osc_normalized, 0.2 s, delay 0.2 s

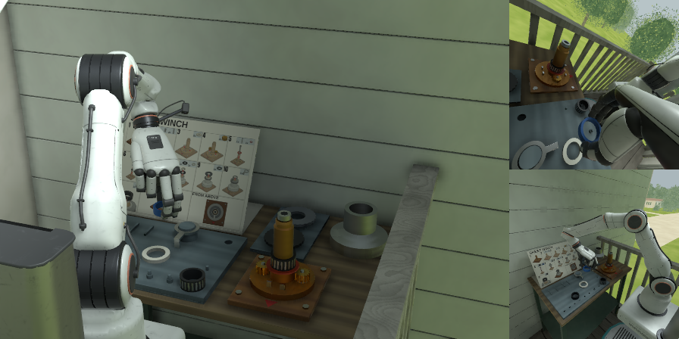R 532 100 176, 0 3 -100, -75 -66 -2, 54, tips 21 27 177, 33 102 178, 9 102 178, -14 60 79, -31 60 72. Base. Camera -803 -580 952, 86 29 -42, 32 -95 1

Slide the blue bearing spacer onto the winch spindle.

[-0.002, -0.355, 0.109, -0.001, -0.015, 0.047, 0.44, 0.000, 0.000, 0.000, 0.000, 0.000, 0.000, 0.000, 0.000, 0.000, 0.000, 0.000, 0.000, 0.000, 0.000, 0.000, 0.000, 0.000, 0.000]
